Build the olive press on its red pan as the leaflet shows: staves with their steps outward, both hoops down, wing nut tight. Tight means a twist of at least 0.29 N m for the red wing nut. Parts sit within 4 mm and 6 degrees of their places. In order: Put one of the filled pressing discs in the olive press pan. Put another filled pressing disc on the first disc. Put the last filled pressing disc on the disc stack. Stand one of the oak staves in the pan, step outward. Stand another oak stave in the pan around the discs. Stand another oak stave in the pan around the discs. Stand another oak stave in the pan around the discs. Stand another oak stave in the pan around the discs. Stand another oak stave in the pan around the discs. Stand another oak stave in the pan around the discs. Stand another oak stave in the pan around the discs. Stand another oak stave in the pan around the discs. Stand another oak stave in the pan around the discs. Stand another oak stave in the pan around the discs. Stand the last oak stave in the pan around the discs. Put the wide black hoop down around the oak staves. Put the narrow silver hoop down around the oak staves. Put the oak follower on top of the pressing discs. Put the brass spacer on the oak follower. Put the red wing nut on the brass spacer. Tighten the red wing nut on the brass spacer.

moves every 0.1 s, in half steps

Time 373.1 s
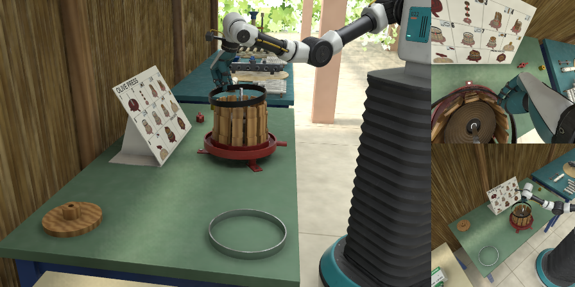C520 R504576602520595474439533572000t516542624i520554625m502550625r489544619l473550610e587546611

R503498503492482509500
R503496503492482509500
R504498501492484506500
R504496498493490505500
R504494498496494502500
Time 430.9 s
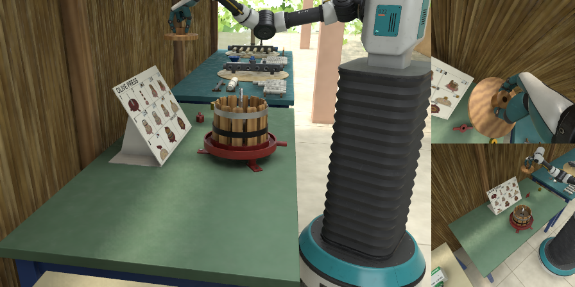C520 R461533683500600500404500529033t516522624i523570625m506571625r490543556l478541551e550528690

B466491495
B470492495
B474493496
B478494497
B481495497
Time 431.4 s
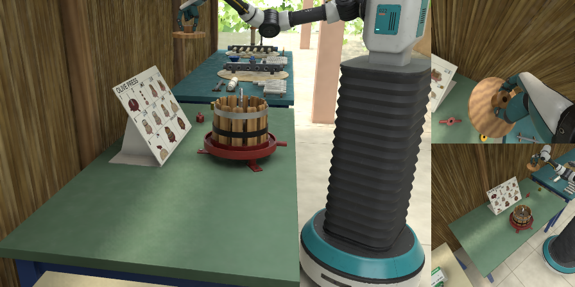C520 R468533700500600500405500531033t516522624i523570625m506571625r490543556l478541551e557528707

B485496498
B488496499
B493497499
B497499499
hold
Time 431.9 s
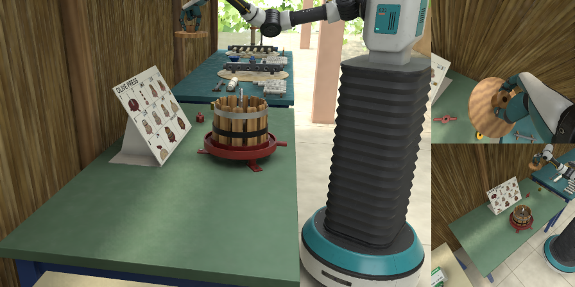C520 R469533706500600500405500531033t516522624i523570625m506571625r490543556l478541551e559528713

hold
hold
hold
hold
R510498488500494500500
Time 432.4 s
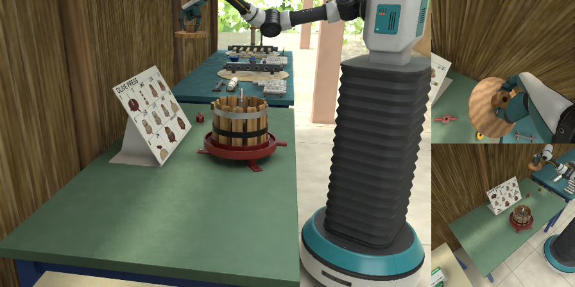C520 R469533705500600500405500531033t516522624i523570625m506571625r490543556l478541551e559528713

R517500467500488500500
R525506445500478500500
R532508428500472500500
R539512413500464500500
R542514403500460500500
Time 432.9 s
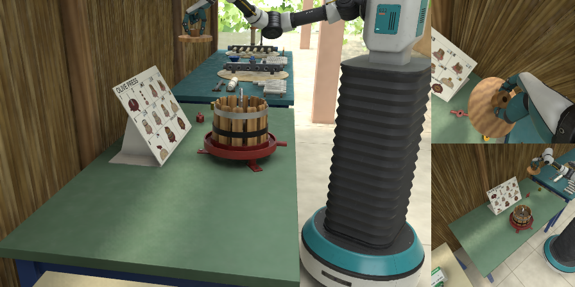C520 R476537688500600501400500508033t516522624i523570625m506571625r490543556l478541551e561531717

R542516397498458499500
R542516394498458499500
R542514394498458499500
R542514397500460500500
R542514397499458502500
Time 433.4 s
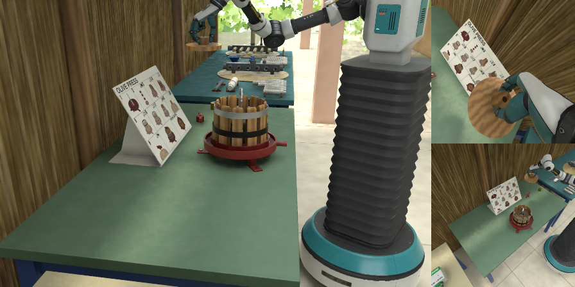C520 R486542662500600501404500472033t516522624i523570625m506571625r490543556l478541551e562540708

R542514397499458502500
R543516395498458499500
R542514397498460499500
R542514397498458499500
R542514397500458500500
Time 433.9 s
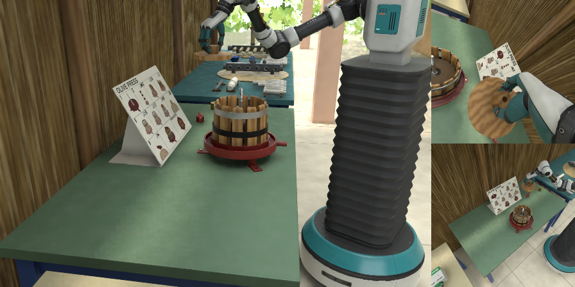C520 R496547635500600500421500439033t516522624i523570625m506571625r490543556l478541551e564549689

R542516397500458500500
R542516397500460500500
R543514398500460500500
R543514398499460502500
R543514398499458502500
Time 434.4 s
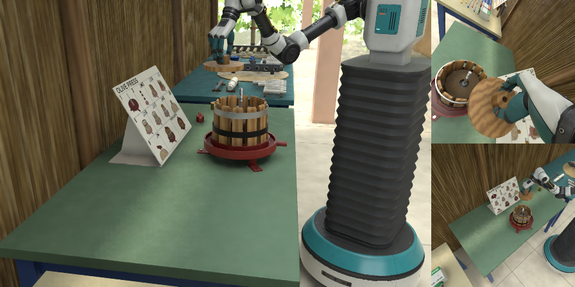C520 R505552609500600500447500415033t516522624i523570625m506571625r490543556l478541551e569552666

R542514397500458500500
R541514398500458500500
R540514403500460500500
R535512417497468500500
R531510435497474500500
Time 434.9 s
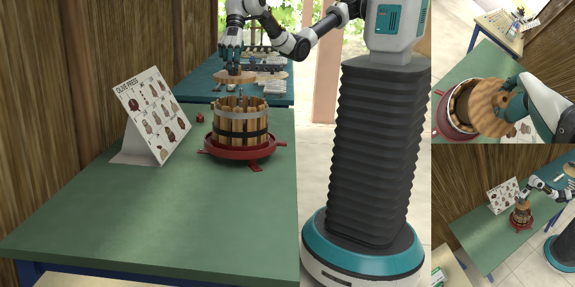C520 R514557585500600500478500402033t516522624i523570625m506571625r490543556l478541551e575546648

R521516460499484502500
R512518479500490500500
R505516494
R504506498
hold
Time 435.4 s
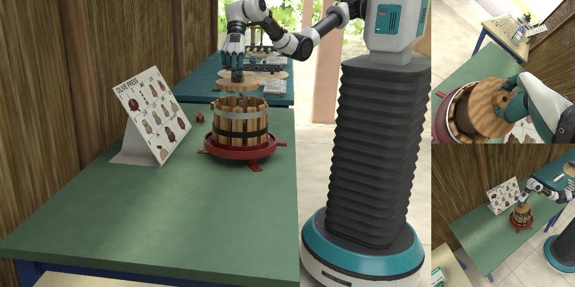C520 R516561580501600500484500401033t516522624i523570625m506571625r490543556l478541551e577546645

hold
hold
hold
Rt501528491m500486496
hold
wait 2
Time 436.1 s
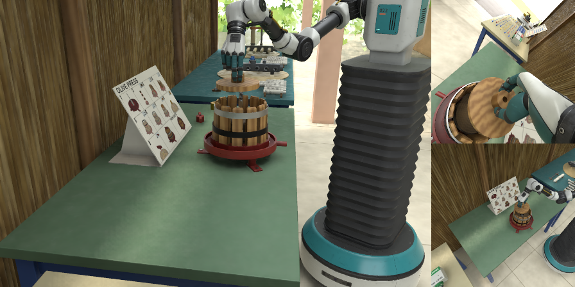C520 R516561580501600500484500401033t515522624i523570625m506571626r490543556l478541551e577546645

R510496506
R518496513500502503500
R520498514
R518496513
R512496507
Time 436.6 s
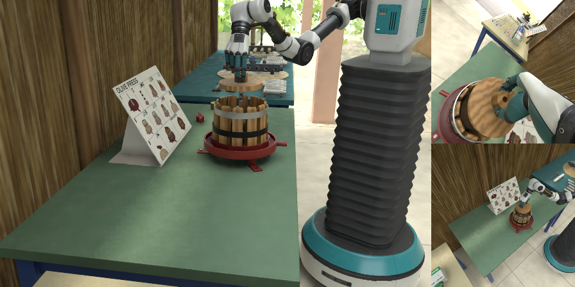C520 R519561583499600500483500401033t515522624i523570625m506571626r490543556l478541551e578550647

hold
hold
hold
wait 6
R503496500499500502500
R504500498499502504500
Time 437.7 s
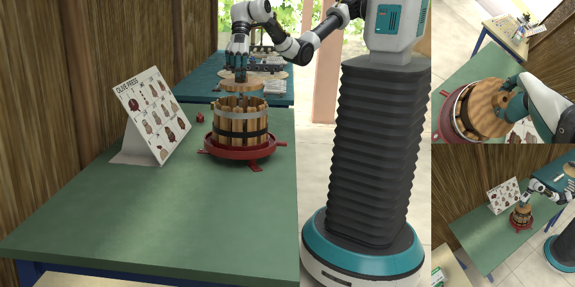C520 R519562583499600500483500401033t515522624i523570625m506571626r490543556l478541551e578551647

R506504499499502504500
R506504499
R503504500
R503506500
R504506501
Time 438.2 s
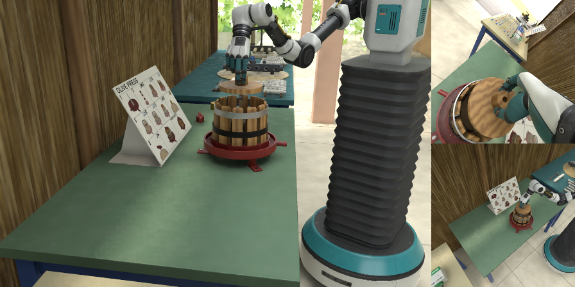C520 R519564583498600500482499402033t515522624i523570625m506571626r490543556l478541551e580553647

R504506501
R503502500
R503500500
hold
hold
R504512501t503528491m500485494
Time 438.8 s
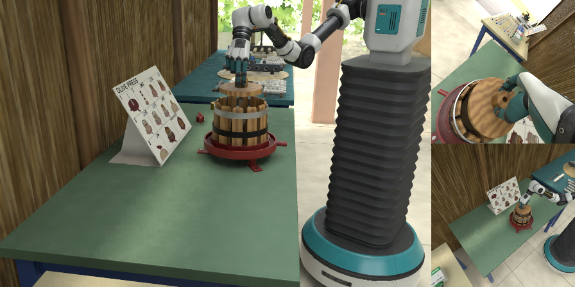C520 R519566583497600500483499402033t515522624i523570625m506571626r490543556l478541551e580553648

R504530501
R504550501
R502558501
R502564501
R503560500
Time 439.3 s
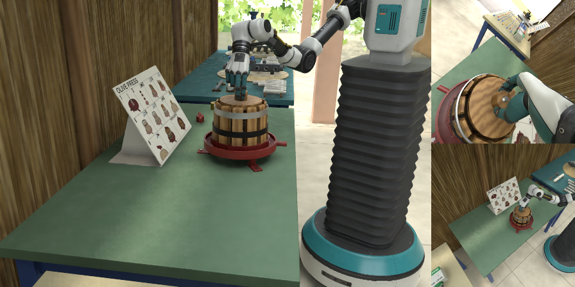C520 R519579583498600500483499402033t516522624i523570625m507571625r490543556l478541551e582559651

R504548501
R503534500
R503522500
R503516500
hold
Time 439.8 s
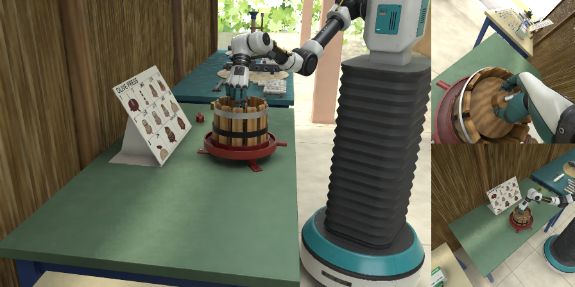C520 R519589583498600500483499402033t516522624i523570625m507571625r490543556l478541551e584562652

hold
hold
R504496501t501522494i499489497m499489496
Rt500507499i500496500m500496499
Rt500499500i500501500m500501500
Rt500497500i499503500m501503500
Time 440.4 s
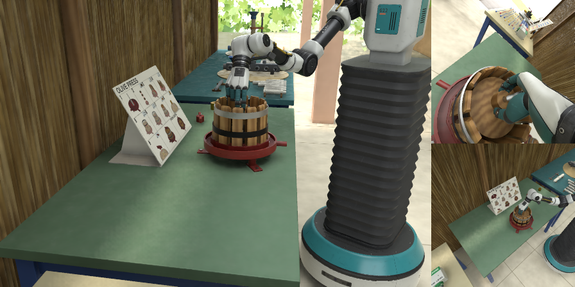C520 R519589583497600500483499402037t516520624i524572626m507572626r490543556l478541551e584562652

Rt500495500i499505500m500505500
Rt500488500i500513500m500513500r500498504l500500503
Rt500491500i500511500m500510500r500499504l500499503
Ri500506500m500505500r500498507l501498506
Rt499499500r500500504l500499504
